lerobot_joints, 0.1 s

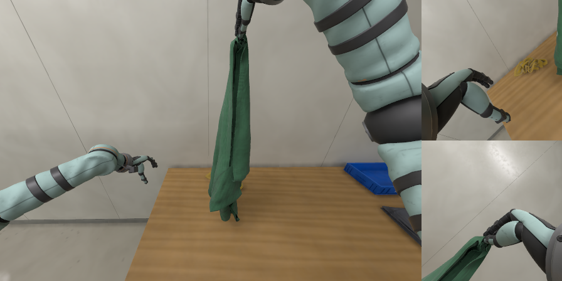R joints 109 42 -34 85 77 -108 78, 518 -70 854, 68 9 -73, 72 11 68, 0, tips 11 33 105, 18 41 105, 2 41 103. L joints 49 70 -41 106 80 -62 61, 537 252 388, 13 -25 -96, -98 12 -16, 70, tips 13 2 105, 18 -80 105, 4 -81 105. Torso joints 423. Base. Head 0 28. Camera 87 1 784, 88 0 -47, 0 -100 0
{"right_j1.pos": 108.6, "right_j2.pos": 41.6, "right_j3.pos": -34.4, "right_j4.pos": 84.7, "right_j5.pos": 77.2, "right_j6.pos": -107.6, "right_j7.pos": 78.4, "right_grip.pos": 0, "right_thumb_x.pos": 11.2, "right_thumb_y.pos": 33.5, "right_thumb_z.pos": 104.9, "right_index_x.pos": 17.8, "right_index_y.pos": 41.3, "right_index_z.pos": 105.2, "right_middle_x.pos": 1.7, "right_middle_y.pos": 41.1, "right_middle_z.pos": 103.5, "left_j1.pos": 48.8, "left_j2.pos": 69.6, "left_j3.pos": -41.4, "left_j4.pos": 105.7, "left_j5.pos": 79.9, "left_j6.pos": -61.7, "left_j7.pos": 61.1, "left_grip.pos": 87, "left_thumb_x.pos": 12.6, "left_thumb_y.pos": 1.9, "left_thumb_z.pos": 104.6, "left_index_x.pos": 17.6, "left_index_y.pos": -80.5, "left_index_z.pos": 105.5, "left_middle_x.pos": 3.8, "left_middle_y.pos": -80.6, "left_middle_z.pos": 105.3, "t1.pos": 423.4, "forward.pos": 0.0, "left.pos": 0.0, "turn_left.pos": 0.0, "pan.pos": 0.1, "tilt.pos": 27.9}

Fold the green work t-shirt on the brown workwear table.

{"right_j1.pos": 109.7, "right_j2.pos": 40.6, "right_j3.pos": -36.4, "right_j4.pos": 85.0, "right_j5.pos": 74.9, "right_j6.pos": -110.2, "right_j7.pos": 82.3, "right_grip.pos": 0, "right_thumb_x.pos": 16.3, "right_thumb_y.pos": 64.9, "right_thumb_z.pos": 88.1, "right_index_x.pos": 15.3, "right_index_y.pos": 21.1, "right_index_z.pos": 94.2, "right_middle_x.pos": 4.0, "right_middle_y.pos": 34.2, "right_middle_z.pos": 99.5, "left_j1.pos": 41.7, "left_j2.pos": 69.2, "left_j3.pos": -38.6, "left_j4.pos": 108.0, "left_j5.pos": 71.2, "left_j6.pos": -53.6, "left_j7.pos": 66.1, "left_grip.pos": 86, "left_thumb_x.pos": 12.6, "left_thumb_y.pos": 1.8, "left_thumb_z.pos": 104.6, "left_index_x.pos": 17.6, "left_index_y.pos": -80.7, "left_index_z.pos": 105.4, "left_middle_x.pos": 3.8, "left_middle_y.pos": -80.8, "left_middle_z.pos": 105.3, "t1.pos": 423.4, "forward.pos": 0.0, "left.pos": 0.1, "turn_left.pos": 0.0, "pan.pos": 0.1, "tilt.pos": 28.0}
